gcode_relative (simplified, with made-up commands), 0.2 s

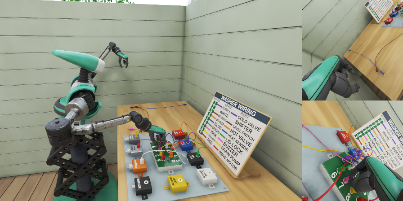R 408 -489 70, 13 -17 -98, 98 18 10, 0, tips 13 40 123, 16 56 125, 7 45 63, -10 43 56, -22 42 51. L 420 388 380, 0 -1 -100, -85 52 -1, 16, tips 15 -25 124, 16 -68 125, 7 -43 74, -10 -40 65, -21 -39 60. Base. Camera 86 -1236 594, 33 89 -32, 94 -35 0

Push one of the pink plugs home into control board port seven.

T1 G91 G1 X-0.4 Y0.7 Z9.1 A-0.7 B2.5 C0.0 S3.3
T1 M100 (thumb) -1.0 -19.0 3.0
T1 M100 (index) -2.1 18.0 2.9
T1 M100 (middle) 0.1 -0.4 5.5
T1 M100 (ring) -0.1 -1.8 4.1
T1 M100 (little) 0.9 -1.9 4.0
T2 G91 G1 X0.0 Y0.0 Z0.0 A0.0 B0.0 C0.0 S15.4
